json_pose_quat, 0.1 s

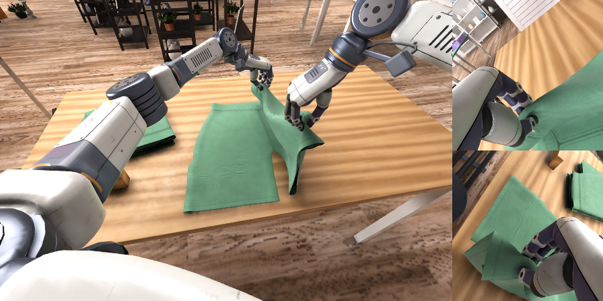R 512 -14 228, 10 -21 -97, -43 87 -23, 2, tips 15 41 123, 21 57 125, 4 58 124, -12 54 122, -28 55 109. L 780 148 127, 15 -19 -97, -60 76 -24, 1, tips 16 -42 122, 20 -57 125, 4 -57 124, -13 -54 122, -28 -56 109. Base. Head 22 50. Camera 122 29 542, 60 24 -77, 37 -93 0
{"right": {"position": [0.512, -0.014, 0.228], "rotation": [0.027, -0.223, 0.968, -0.113], "gripper": 0.002, "thumb": [0.015, 0.041, 0.123], "index": [0.021, 0.057, 0.125], "middle": [0.004, 0.058, 0.124], "ring": [-0.012, 0.054, 0.122], "little": [-0.028, 0.055, 0.109]}, "left": {"position": [0.780, 0.148, 0.127], "rotation": [0.041, -0.323, 0.938, -0.116], "gripper": 0.001, "thumb": [0.016, -0.042, 0.122], "index": [0.020, -0.057, 0.125], "middle": [0.004, -0.057, 0.124], "ring": [-0.013, -0.054, 0.122], "little": [-0.028, -0.056, 0.109]}, "base": [0.000, 0.000, 0.000], "head": [0.383, 0.872]}

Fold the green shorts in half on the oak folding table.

{"right": {"position": [0.511, -0.026, 0.229], "rotation": [0.026, -0.215, 0.970, -0.113], "gripper": 0.000, "thumb": [0.016, 0.048, 0.120], "index": [0.020, 0.051, 0.123], "middle": [0.004, 0.055, 0.124]}, "left": {"position": [0.783, 0.131, 0.128], "rotation": [0.040, -0.315, 0.941, -0.117], "gripper": 0.000, "thumb": [0.016, -0.048, 0.120], "index": [0.021, -0.053, 0.123], "middle": [0.004, -0.056, 0.124], "little": [-0.028, -0.057, 0.109]}, "base": [0.000, 0.000, 0.019]}
